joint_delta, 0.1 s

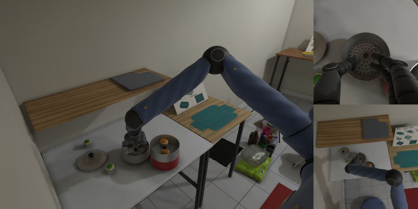R joints 124 0 -130 91 -66 7 -63, 891 16 103, 41 -28 -87, -54 -84 2, 26, tips 0 -25 177, 15 23 178, -15 23 178. Torso joints 522. Base. Camera 198 529 851, 61 -62 -49, -73 -68 -3

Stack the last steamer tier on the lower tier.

R497500499498501498499501t500500500i500501500m500501501 B500500500
